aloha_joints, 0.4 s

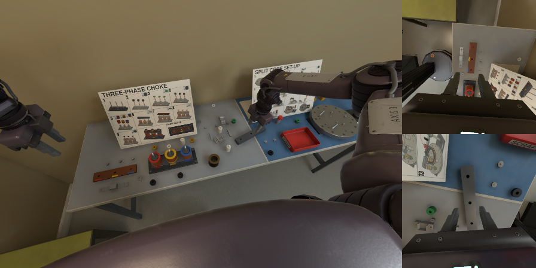R joints 94 50 -126 72 -58 11 9, 527 -406 85, 0 -1 -100, -96 -28 0, 46. L joints 135 61 -132 104 -85 19 35, 456 355 314, 0 0 -100, 100 -1 0, 41. Torso joints 870. Base. Camera 126 -17 710, 55 -14 -82, -24 -97 0
[2.362, 1.072, -2.295, 1.820, -1.477, 0.336, 0.617, 0.37, 1.633, 0.880, -2.202, 1.261, -1.018, 0.200, 0.149, 0.42, 0.870, 0.000, 0.000, 0.000]

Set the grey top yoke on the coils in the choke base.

[2.361, 1.072, -2.296, 1.820, -1.477, 0.336, 0.617, 0.37, 1.491, 0.817, -2.194, 1.149, -0.914, 0.202, 0.142, 0.35, 0.870, 0.000, 0.000, 0.000]
